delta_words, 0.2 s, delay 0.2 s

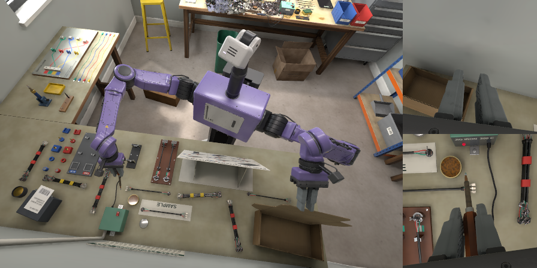R -342 878 255, 1 96 -28, -100 0 -4, 19. L 369 618 81, -1 60 -80, -100 0 1, 20. Base. Camera 1057, 5 88 47, 100 -6 0

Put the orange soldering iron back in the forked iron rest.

R left 11 down 25 away 59 tipnear 15 cw 8 tipleft 1 close 19 L right 0 B500500500
